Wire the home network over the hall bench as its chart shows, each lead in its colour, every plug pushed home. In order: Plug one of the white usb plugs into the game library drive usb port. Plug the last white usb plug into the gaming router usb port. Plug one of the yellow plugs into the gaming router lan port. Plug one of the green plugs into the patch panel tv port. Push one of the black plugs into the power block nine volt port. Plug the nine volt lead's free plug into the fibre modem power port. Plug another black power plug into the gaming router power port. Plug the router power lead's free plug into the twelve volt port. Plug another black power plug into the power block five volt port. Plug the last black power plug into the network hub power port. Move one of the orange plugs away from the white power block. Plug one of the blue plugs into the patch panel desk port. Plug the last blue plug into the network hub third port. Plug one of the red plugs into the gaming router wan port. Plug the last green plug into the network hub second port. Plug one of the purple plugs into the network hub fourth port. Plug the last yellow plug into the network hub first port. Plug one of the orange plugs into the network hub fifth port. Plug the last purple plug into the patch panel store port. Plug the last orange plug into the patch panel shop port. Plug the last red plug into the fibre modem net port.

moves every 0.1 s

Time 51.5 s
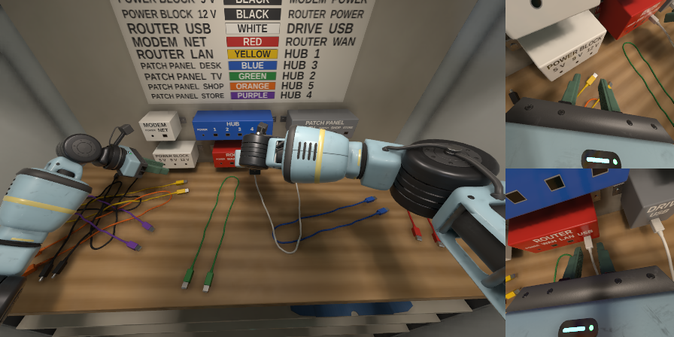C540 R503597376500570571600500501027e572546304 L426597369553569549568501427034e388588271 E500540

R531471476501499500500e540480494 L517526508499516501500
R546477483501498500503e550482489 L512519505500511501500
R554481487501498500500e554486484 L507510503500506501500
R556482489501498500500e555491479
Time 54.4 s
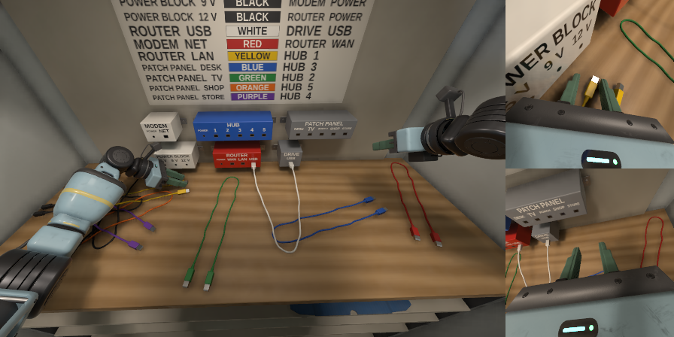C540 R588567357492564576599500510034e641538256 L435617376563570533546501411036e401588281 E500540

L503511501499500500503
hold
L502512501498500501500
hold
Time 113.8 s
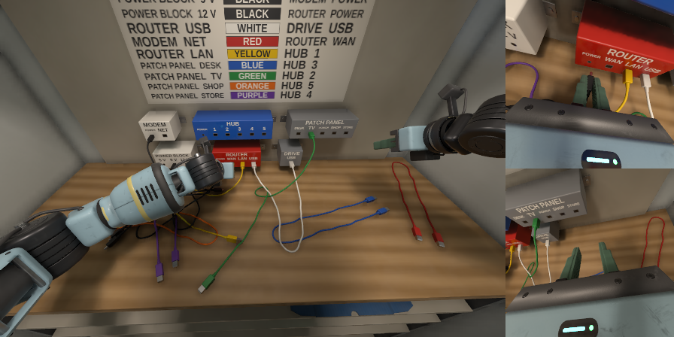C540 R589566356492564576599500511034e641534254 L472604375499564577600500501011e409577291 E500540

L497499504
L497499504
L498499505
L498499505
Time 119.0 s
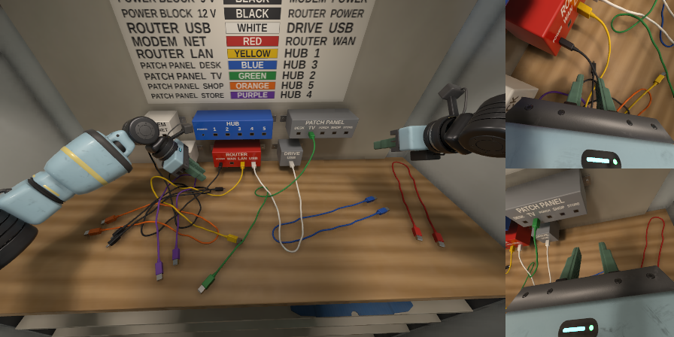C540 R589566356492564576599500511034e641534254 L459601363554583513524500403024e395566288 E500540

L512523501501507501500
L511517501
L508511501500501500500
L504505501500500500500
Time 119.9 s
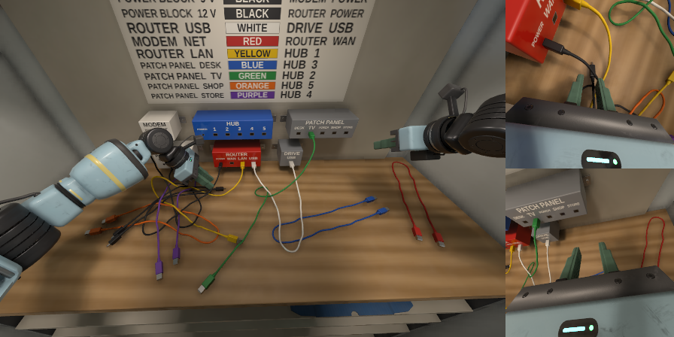C540 R589566356492564576599500511034e641534254 L464609363554584510517501401024e400569290 E500540

L507509499499498500497
L511512499499498500500e504502501
L513511500
L512510500500499500500
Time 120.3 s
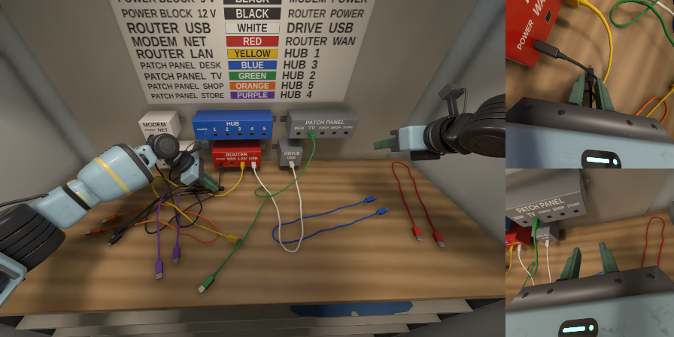C540 R589566356492564576599500511034e641534254 L467613363554584510519500402020e402570290 E500540

L510510500
L507508500
L505507500
hold
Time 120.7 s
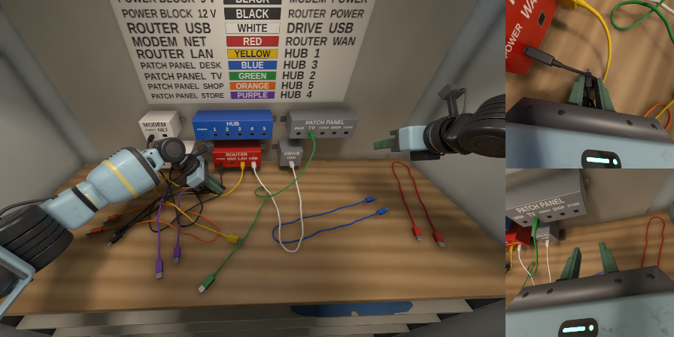C540 R589566356492564576599500511034e641534254 L471616364554584511520500402020e404572291 E500540

hold
hold
L502504499500500501480
L502503499
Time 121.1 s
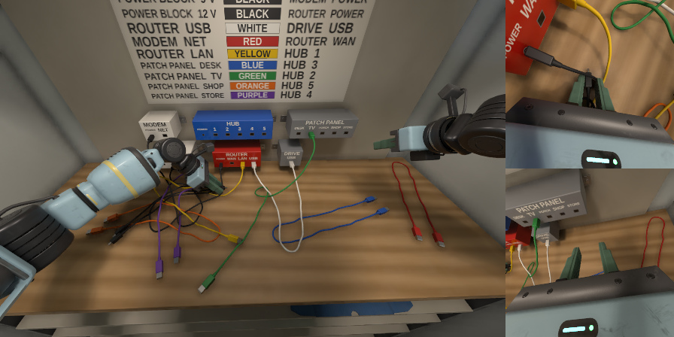C540 R589566356492564576599500511034e641534254 L471616364554584511520500402016e404572291 E500540

hold
hold
hold
hold
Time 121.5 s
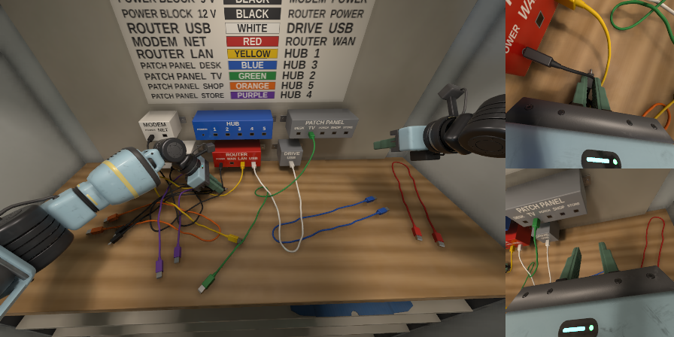C540 R589566356492564576599500511034e641534254 L471616363554584511520500402011e404572291 E500540

hold
hold
hold
L494501499
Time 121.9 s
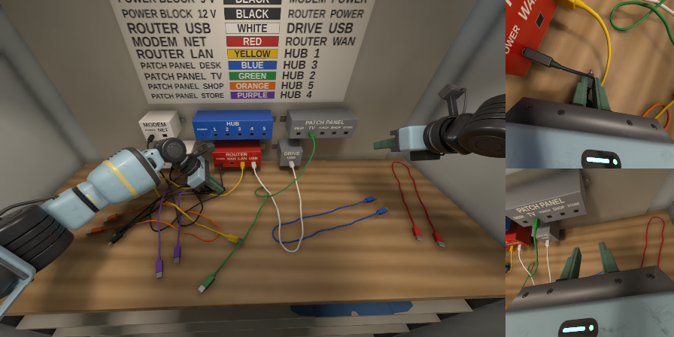C540 R589566356492564576599500511034e641534254 L471616363554584511520500402011e404572291 E500540

L487498498
L479494497
L476487496
L475477496500497500500
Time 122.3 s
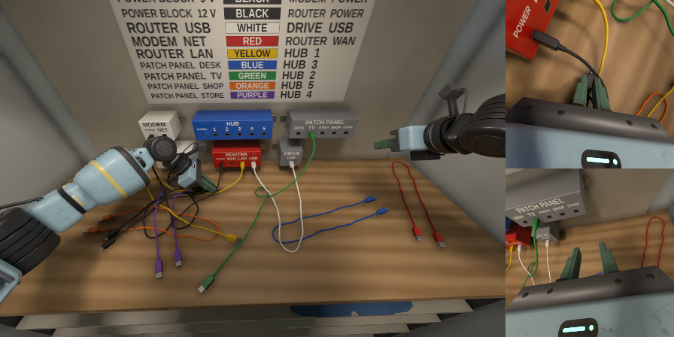C540 R589566356492564576599500511034e641534254 L465614362553584511520500402011e398571288 E500540

L478468498500492500500
L483465500500484499500
L488467501500477499500e479484490
L489477501500473499500
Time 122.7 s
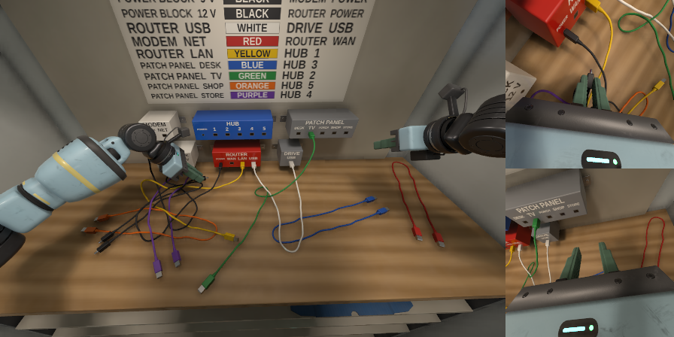C540 R589566356492564576599500511034e641534254 L456600361550583523542500409011e389565284 E500540

L487488501500471498500
L486496500501471497500
L485496500502471497500
L485496500501470498500
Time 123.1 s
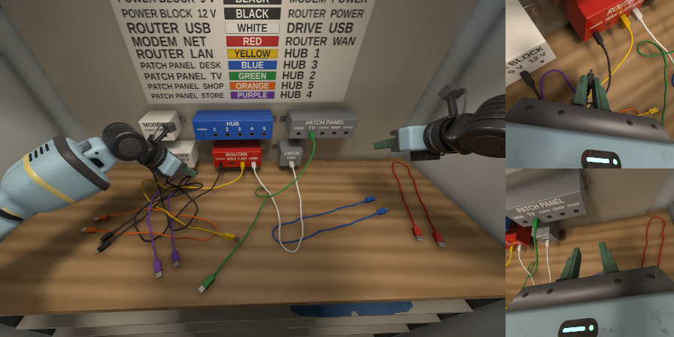C540 R589566356492564576599500511034e641534254 L451596361538581545576500435011e382564278 E500540

L484496499501470498500
L484497499502470499500
L484499500502471499500
L487507507501475499500e506503505
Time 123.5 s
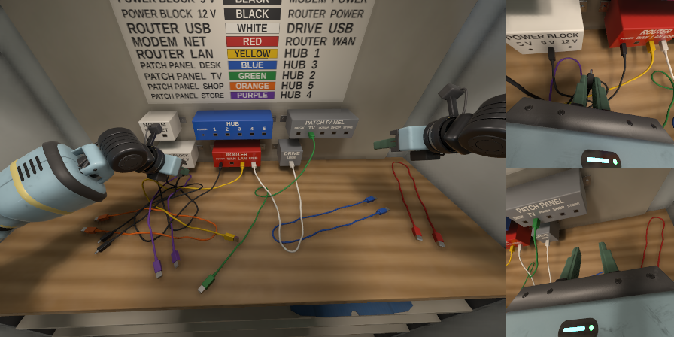C540 R589566356492564576599500511034e641534254 L444595361516579560597500474011e380564276 E500540

L489515515501480500500e511505509
L492518519500486500500
L494518517500491500500
L496514513500494500500
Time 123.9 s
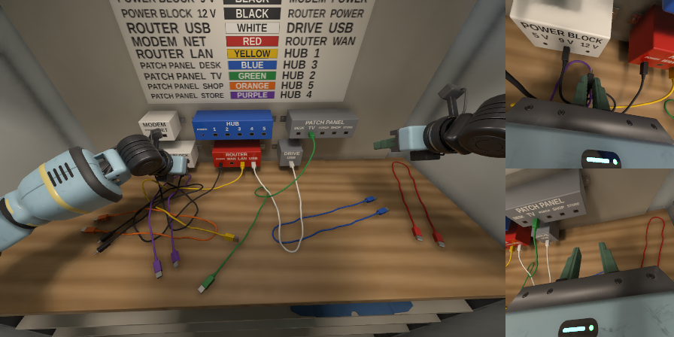C540 R589566356492564576599500511034e641534254 L440600367503578562600500496011e385567280 E500540

L498510509500496500500
L499505505500498500500
hold
hold
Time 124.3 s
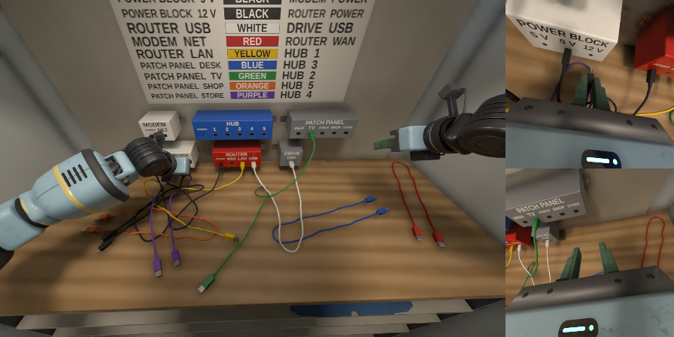C540 R588566356492564576599500511034e641534254 L439604371500578562600500501011e387568281 E500540

hold
hold
L499500501
L498499503501500500500
L498498505
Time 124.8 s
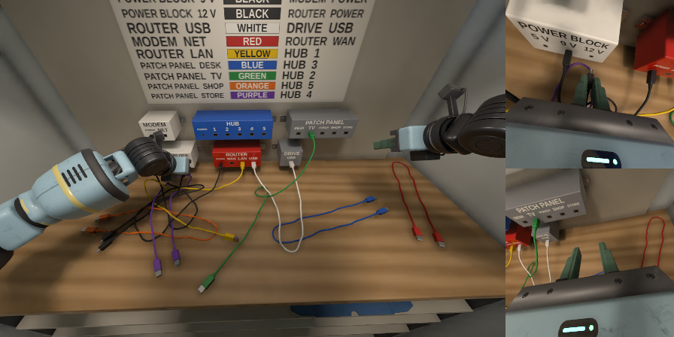C540 R589566356492564576599500511034e641534254 L439604372500578563600500501011e387568281 E500540

L497498506502499501500
L498497506
L498498505501500500500
L498498505501500500500
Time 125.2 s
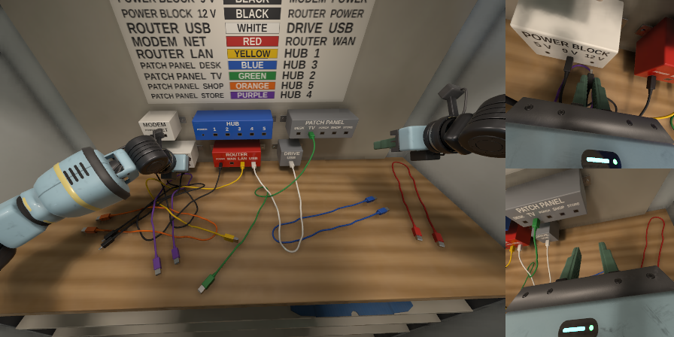C540 R589566356492564576599500511034e641534254 L438603374499576564600500501011e388568282 E500540

L498499506501500500500
L500499506
L500499506
L500500506
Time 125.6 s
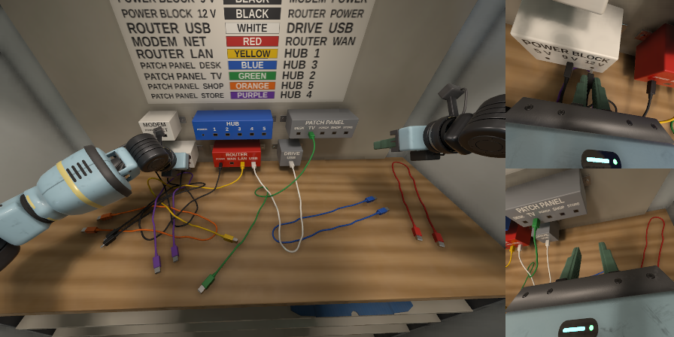C540 R589566356492564576599500511034e641534254 L437602376499576565600500501011e389568283 E500540

L500500506
L500500506
L500500507
L500500508
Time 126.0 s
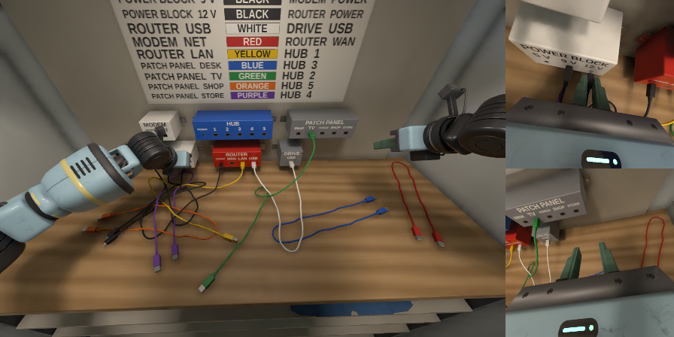C540 R589566356492564576599500511034e641534254 L437602378499577564600500501011e390568284 E500540

L500501509
L500501510
L500501511
L500501511
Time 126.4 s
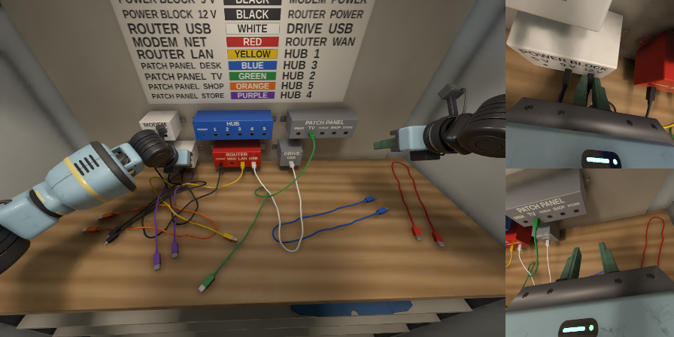C540 R589566356492564576599500511034e641534255 L437602380499577564600500502011e391568285 E500540

L500501501501500500500
hold
hold
hold
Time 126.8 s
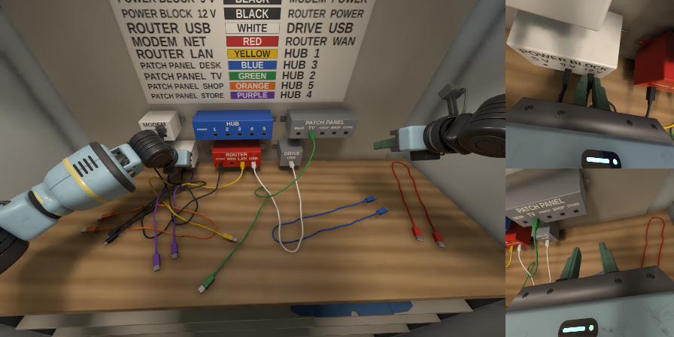C540 R589566356492564576599500511034e641534254 L437602379498577564600501502011e391568284 E500540

hold
hold
L500500501500500500500
hold
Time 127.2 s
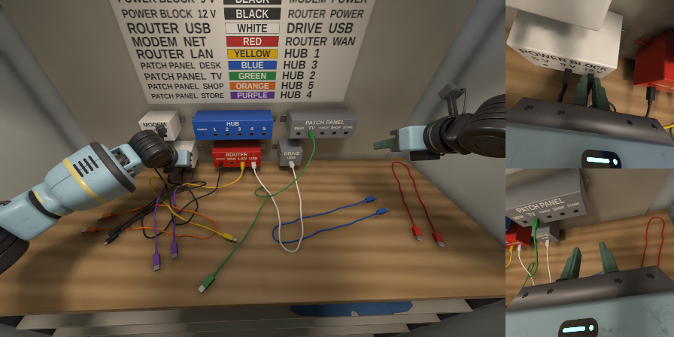C540 R589566356492564576599500511034e641534254 L437602379498577564600500502011e391568284 E500540

hold
hold
L500500500
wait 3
L500500500500500500512
